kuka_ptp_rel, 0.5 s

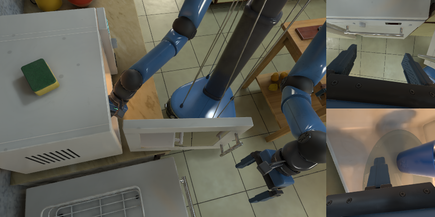R joints 6 25 70 -10 -48 131, 747 -313 18, 72 -20 -66, 43 -61 66, 0. L joints 5 29 94 12 -99 126, 668 221 132, 42 -17 -89, -75 -62 -24, 94. Torso joints 772. Camera 873 -11 755, -39 -17 -90, -53 85 7

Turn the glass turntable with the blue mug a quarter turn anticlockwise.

R: PTP_REL {A1 3.08, A2 -8.06, A3 12.96, A4 0.58, A5 -6.83, A6 -3.93}
R: GRIP(0.3)
L: PTP_REL {A1 -0.05, A2 0.08, A3 -0.19, A4 -0.05, A5 0.08, A6 0.02}
